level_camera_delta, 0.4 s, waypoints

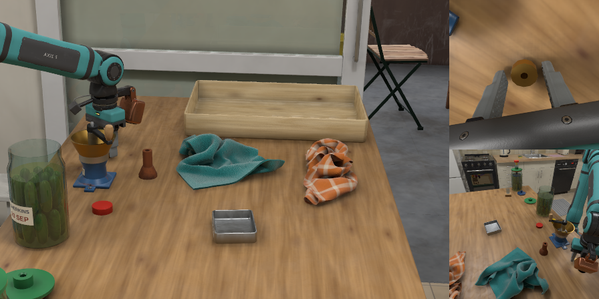R -303 745 1848, 0 100 0, -72 0 69, 44. Camera 767, 1 37 93, 100 -1 0

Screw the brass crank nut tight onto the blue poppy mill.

R500506500
